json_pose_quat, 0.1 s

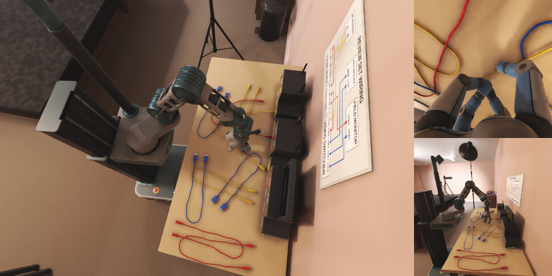R 504 49 25, -13 6 -99, -43 -90 0, 0, tips 0 -4 155, 52 0 158, 0 10 156, 11 0 139. Base. Camera 506 -336 1064, -13 36 -92, 99 11 -10
{"arm": {"position": [0.504, 0.049, 0.025], "rotation": [0.015, -0.973, 0.219, 0.069], "gripper": 0.000, "thumb": [0.000, -0.004, 0.155], "index": [0.052, 0.000, 0.158], "middle": [0.000, 0.010, 0.156], "ring": [0.011, 0.000, 0.139]}, "base": [0.000, 0.000, 0.000]}

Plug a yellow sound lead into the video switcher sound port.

{"arm": {"position": [0.503, 0.050, 0.026], "thumb": [0.000, 0.014, 0.142], "middle": [0.000, 0.000, 0.150], "ring": [0.007, 0.000, 0.143]}}
